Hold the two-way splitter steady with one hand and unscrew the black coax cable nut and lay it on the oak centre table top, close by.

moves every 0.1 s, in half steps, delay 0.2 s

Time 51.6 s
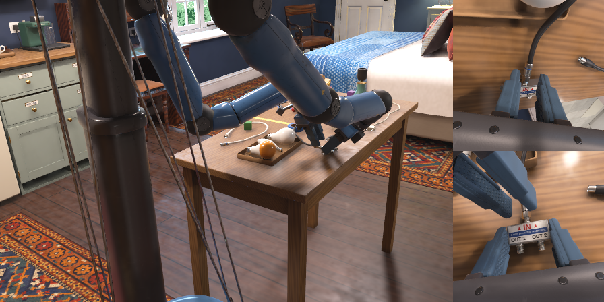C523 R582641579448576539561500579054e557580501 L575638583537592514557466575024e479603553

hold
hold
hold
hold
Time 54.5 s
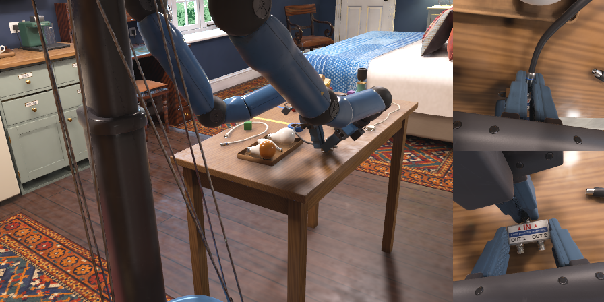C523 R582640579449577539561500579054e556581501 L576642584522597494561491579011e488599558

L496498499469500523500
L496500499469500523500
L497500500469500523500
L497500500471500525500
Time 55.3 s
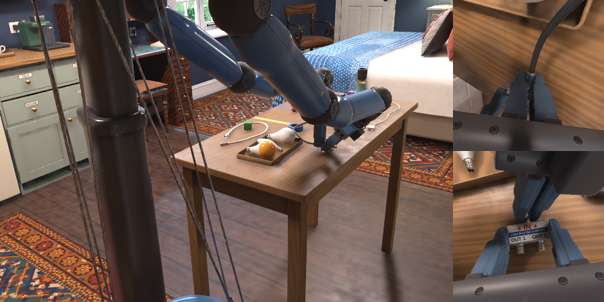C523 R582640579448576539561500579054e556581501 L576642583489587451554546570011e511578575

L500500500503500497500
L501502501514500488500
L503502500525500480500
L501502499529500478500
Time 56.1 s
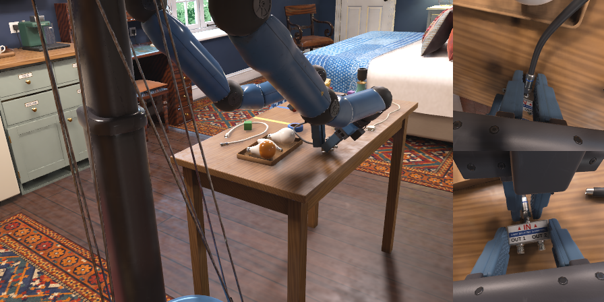C523 R582640579449577539561500580054e556580501 L576642584506596474560518578018e501590567

L503500500531500477500
L501500501531500477500
L500500500531500477500
L501500501531500477500
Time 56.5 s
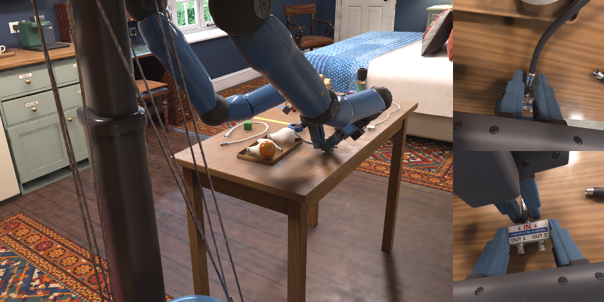C523 R582640579449577539561501580054e556580501 L576642584522597494560491579018e490598559

L501498501531500477482
L501498501531500477500
L500500500527500481500
L499500499506500497500
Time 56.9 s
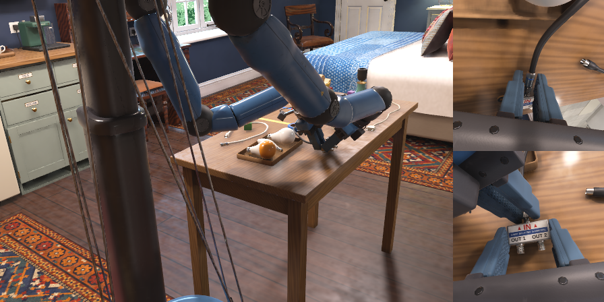C523 R582640579449577539561501580054e556581501 L577641584541589519555459573018e478604552

L499500499480500515500
L500502500469500523500
L499502499469500523500
L496500499469500523500
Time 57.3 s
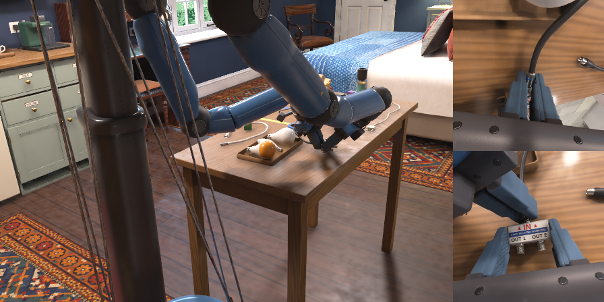C523 R582640579449577539561500579054e556581501 L576641584539590517556462573011e477604551

L496498499469500523500
L496498499469500523500
L497500497469500523500
L497500500469500523500
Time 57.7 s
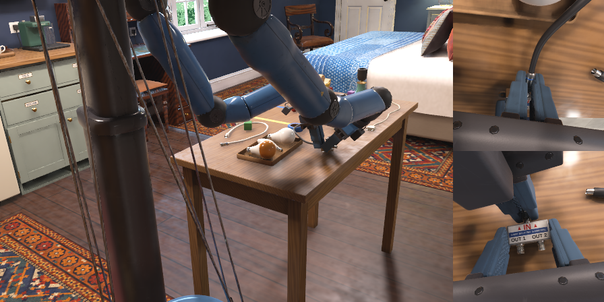C523 R582640579449577539561500579054e556581501 L576642584522597495561491579011e488599558

L497500500469500523500
L497500500469500523500
L496498499471500522500
L496498499471500522500
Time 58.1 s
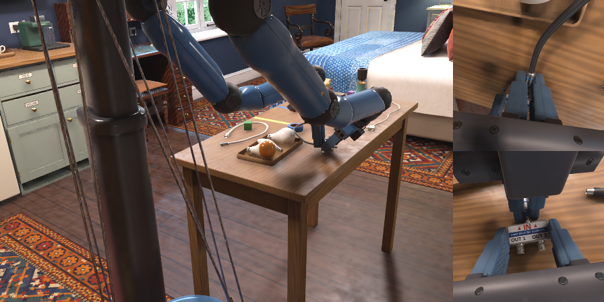C523 R582640579449577539561500579054e556581501 L576642583504596471560521578011e499591566

L497498500471500522500
L497498500483500514500
hold
hold
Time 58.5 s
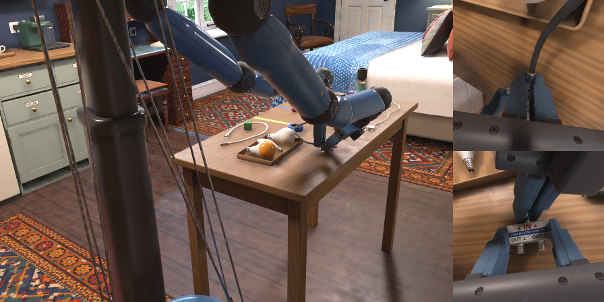C523 R582640579449576539561500579054e556581501 L576641583489586451554547570011e511578575

L497500500
hold
hold
hold
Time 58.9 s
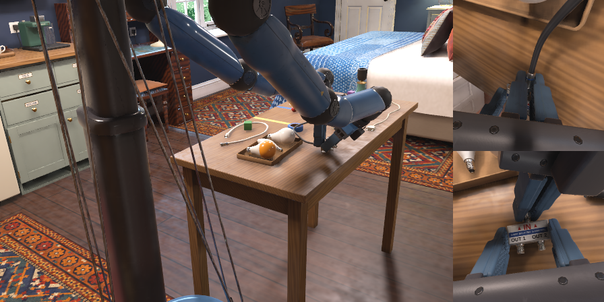C523 R582639579448576539561501580054e556580501 L575641583489586451553547570011e512576576

hold
hold
hold
hold
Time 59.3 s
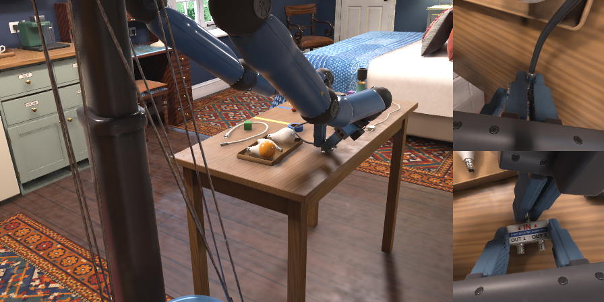C523 R582640579448576539561501580054e556580501 L576641583488586451553547570011e512576576

hold
hold
L499500501500500500515
L497500500500500500507
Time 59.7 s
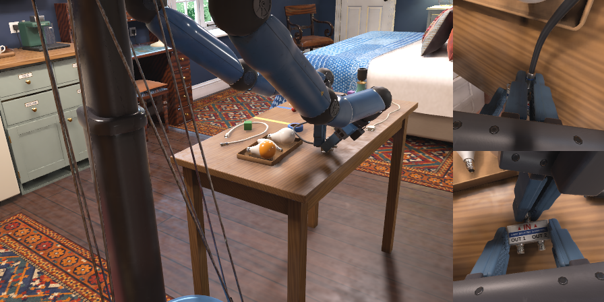C523 R582640579448576539561501580054e556580501 L576641583489586451553547570011e512576576

hold
hold
L501500501503500497500
L503502500513500490500
L503502500525500483500
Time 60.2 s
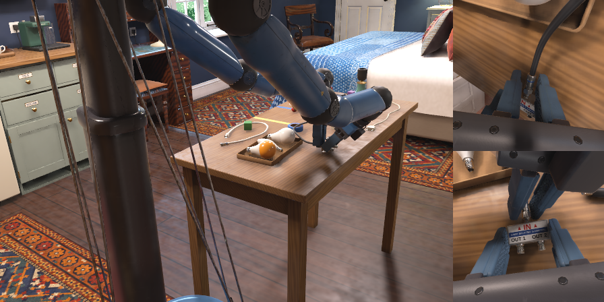C523 R582640579449577539561500579054e556580501 L575641583488586450553548570017e512577576

L500500500531500477500
L500498500531500477500
L500500500531500477500
L503502500531502477500
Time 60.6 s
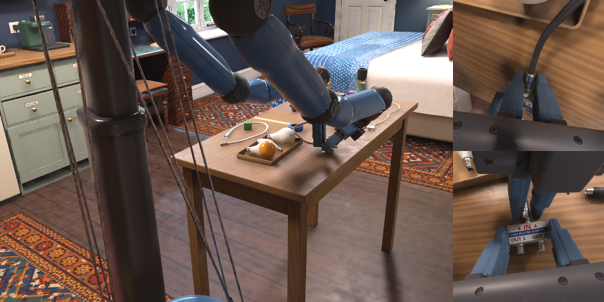C523 R582640579449577539561501579054e556581501 L576642584499594465558529576018e504587570

L503502500531500477500
L503500500531500477500
L501500501531500477500
L501498501531500477500
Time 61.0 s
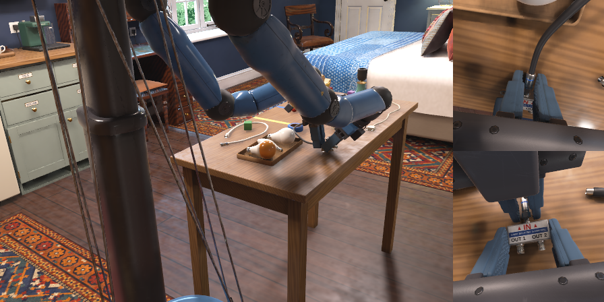C523 R582640579449577539561501580054e556580501 L576642584517598488561499580018e493596561

L501498501531500477500
L501500501531500477490
L500500500531500477500
L500500500528500480500
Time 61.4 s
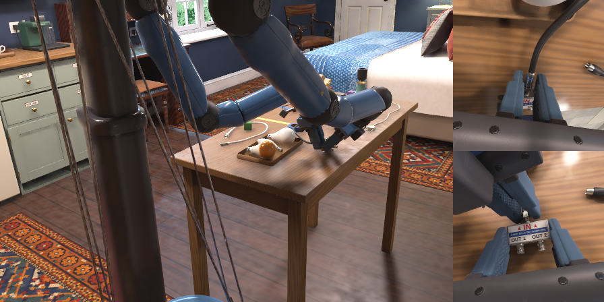C523 R582640579449577539561501580054e556580501 L576642584534593511558470576018e482602554

L500500500507500496500
L499500499482500513500
L499502499471500522500
L499502499468500525496
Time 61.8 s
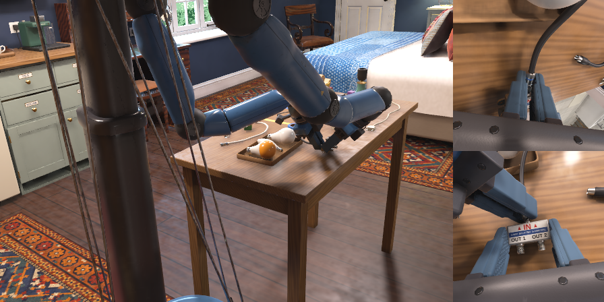C523 R582640579449577538561501580054e556580501 L576641584545586525553452569011e474605550

L499500499468500525504
L497500497469500523500
L496498499471500522500
L496498499469500523500
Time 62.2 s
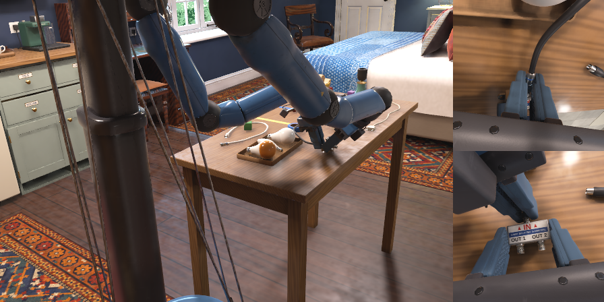C523 R582640579449577539561500579054e556581501 L576642584529596504560479578011e485601556

L497500500469500523500
L497500500469500523500
L497500500469500523500
L497500500469500523500
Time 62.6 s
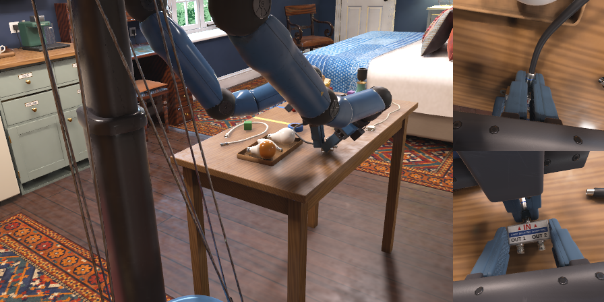C523 R582640579449577539561500579054e556581501 L576642584511597481561509579011e496594564

L496498499471500522500
L496498499474500522515
L497498500483500514507
hold
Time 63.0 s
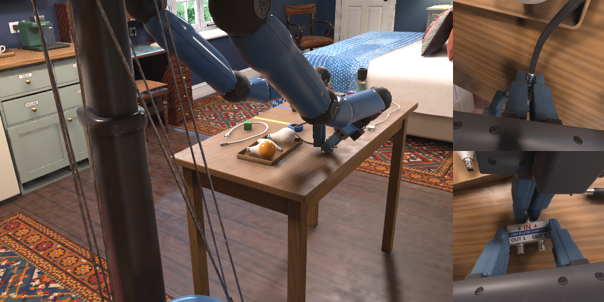C523 R582640579449577539561500579054e556581501 L576642583494590458556538573011e507583573

L497500500500500500500
L500500500501500499500
L503500500513500490500
L503502500525500483500
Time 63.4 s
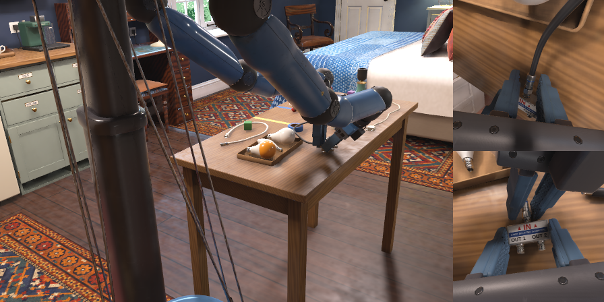C523 R582640579449577539561500579054e556580501 L575642583489586451553547570019e512577576

L500502500529500478500
L503498500531500477500
L500500500531500477500
L500500500531500477500
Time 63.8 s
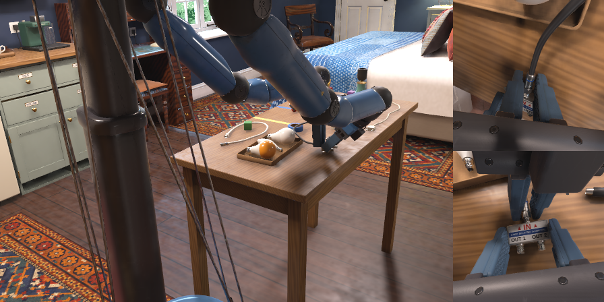C523 R582640579449577539561501579054e556581501 L576642584499593464558530576018e504587570

L501500501531500477500
L503500500531500477500
L503502500531500477500
L503500500531500477500
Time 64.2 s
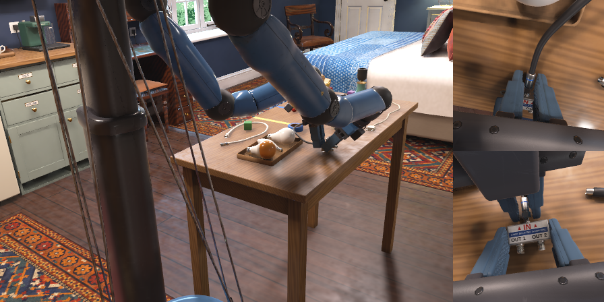C523 R582640579449577539561501580054e556580501 L576642584514598485560504580018e493596561

L501498501531500477500
L501500501531500477489
L500500500531500477500
L500498500529500478500
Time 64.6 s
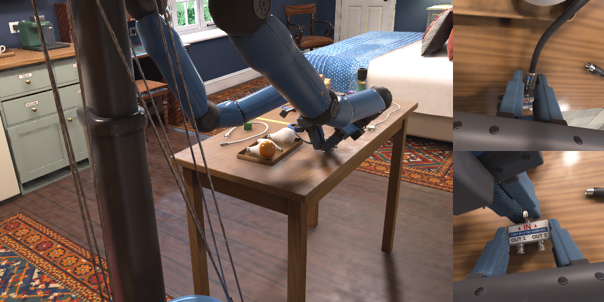C523 R582640579449577539561501580054e556580501 L576642584534593511558470576018e482602554

L500498500508500494500
L499500499482500513500
L500502500469500523500
L497502500468500525500
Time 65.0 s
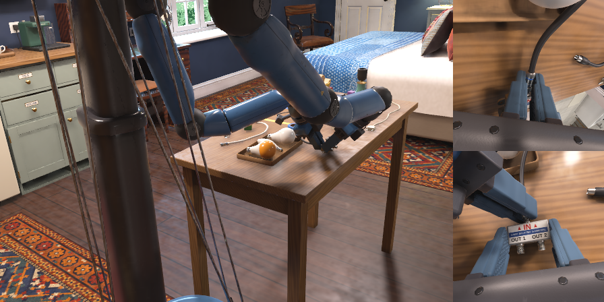C523 R582640579449577538560501580054e556580501 L576641584545585526553451569011e474605550

L497502500469500523504
L496500499469500523500
L496498499469500523500
L496500499469500523500
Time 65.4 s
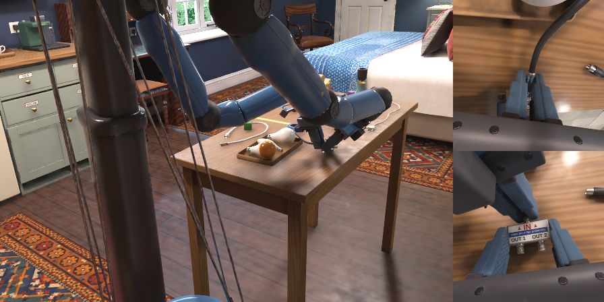C523 R582640579449577539561500579054e556581501 L576642584529596504559479578011e485601556

L497500500469500523500
L497500500469500523500
L496500499469500523500
L496500499469500523500
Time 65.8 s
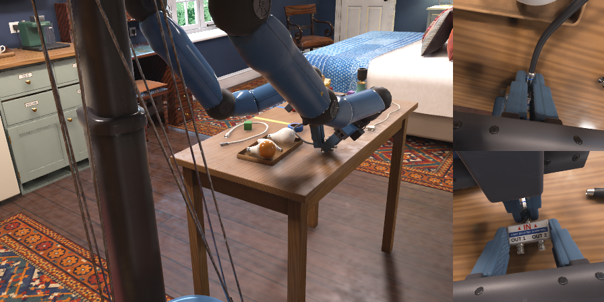C523 R582640579449577539561500579054e556581501 L576642584511597481561509579011e496594564

L497498500471500522500
L497498500472500523500
L497498500483500514500
L497500500496500504500
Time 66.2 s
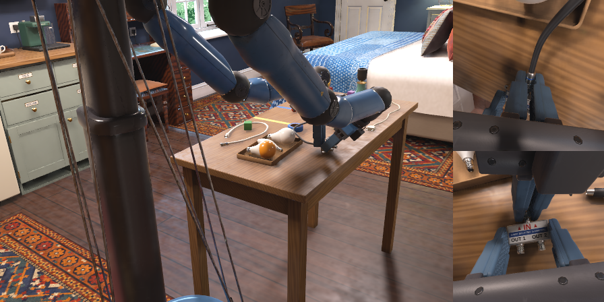C523 R582640579449577539561500579054e556581501 L576642583495590458557538573011e507583573

hold
hold
L497500500500500500514
L499500501500500500507
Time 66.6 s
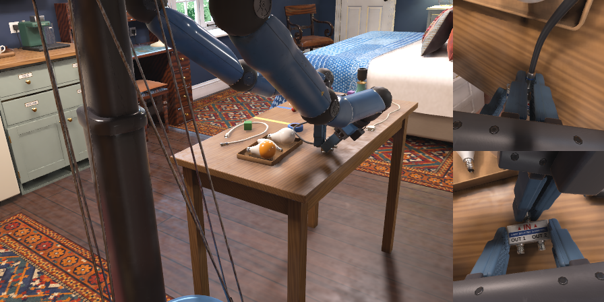C523 R582640579448576539561501580054e556581501 L576642583489586451554547570011e512577576

hold
hold
hold
L500502500513500493500
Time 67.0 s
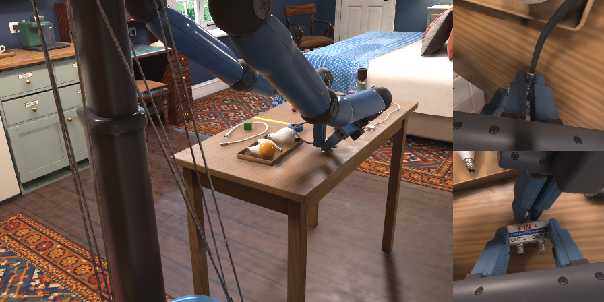C523 R582640579449577539561501580054e556580501 L575641583489586451553547570018e512577576

L503502500527500481500
L501502499531500477500
L501500499531500477500
L500500500531502477500
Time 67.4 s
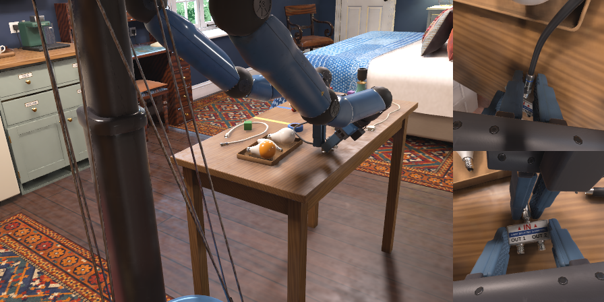C523 R582640579449577539561501579054e556581501 L576642584495591459556536574018e507583572

L501500501531502477500
L501500501531500477500
L503500500531500477500
L503500500531500477500
